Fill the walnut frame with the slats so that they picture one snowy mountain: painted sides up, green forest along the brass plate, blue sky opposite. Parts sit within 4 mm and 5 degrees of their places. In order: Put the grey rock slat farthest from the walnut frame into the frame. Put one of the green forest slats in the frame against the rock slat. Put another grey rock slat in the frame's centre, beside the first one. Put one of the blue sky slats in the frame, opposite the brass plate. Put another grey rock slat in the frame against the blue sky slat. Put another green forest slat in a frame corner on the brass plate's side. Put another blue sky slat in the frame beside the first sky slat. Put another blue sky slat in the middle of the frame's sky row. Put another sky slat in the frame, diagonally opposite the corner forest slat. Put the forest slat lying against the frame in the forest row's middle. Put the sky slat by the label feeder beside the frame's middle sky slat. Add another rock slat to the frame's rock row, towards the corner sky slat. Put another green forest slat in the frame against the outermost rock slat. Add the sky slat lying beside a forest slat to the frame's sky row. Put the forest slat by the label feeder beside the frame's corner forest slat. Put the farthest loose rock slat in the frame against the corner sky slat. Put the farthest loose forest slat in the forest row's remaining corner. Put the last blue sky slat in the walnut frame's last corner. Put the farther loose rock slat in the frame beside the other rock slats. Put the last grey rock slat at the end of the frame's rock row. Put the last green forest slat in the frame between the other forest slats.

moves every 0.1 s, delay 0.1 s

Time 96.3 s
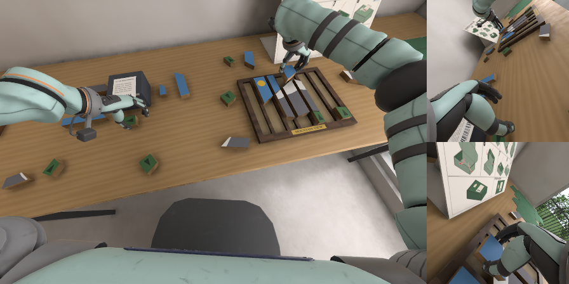C566 R570593362495600499598505521041t513514604i520567605m506567605e588547294 L442590307500600500440500420047t513490605i520431605m505431605e371525246

hold
hold
hold
hold
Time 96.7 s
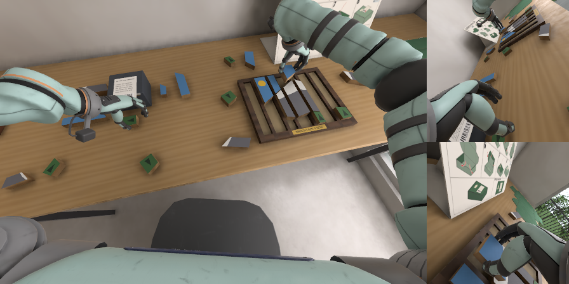C566 R570592362495600499598505521041t513514604i520567605m506567605e589547294 L442590307500600500440500420047t513490605i520431605m505431605e371525246

hold
R500505498
R499511497
R499511497
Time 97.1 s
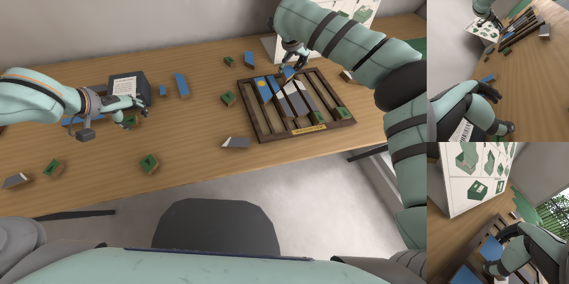C566 R569594362495600499598505521041t513514604i520567605m506567605e589548294 L442590307500600500440500420047t513490605i520431605m505431605e371525246

R501509498
R501506497
R500504496
R501503497
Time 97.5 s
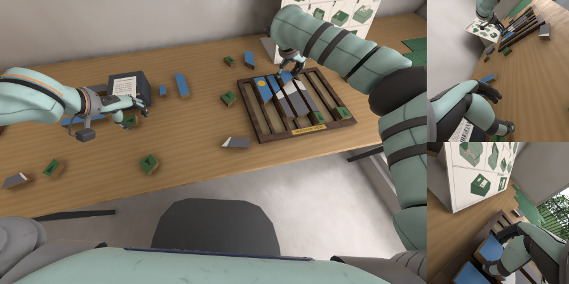C566 R569598362495600499598505521041t513514604i520567605m506567605e589550293 L442590307500600500440500420047t513490605i520431605m505431605e371525246

R501502498
R502501499
R504500499
R503499499501500498500
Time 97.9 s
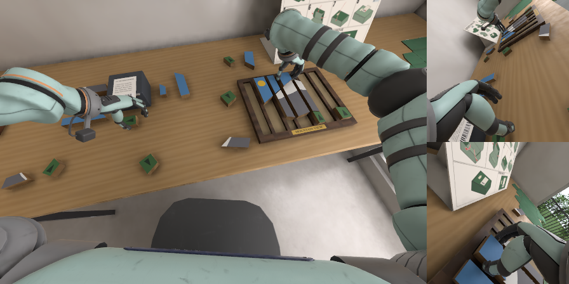C566 R570600361495600499598505521041t513513604i520567605m506567605e589551293 L442590307500600500440500420047t513490605i520431605m505431605e371525246

R501499498501500497500t501513498i499495499m499493498
R500499499501500497500t501505500i500499500m500498500
R500499500t500501500i500501500m500501500
R500498500500500499500t500499500i500502500m500502500
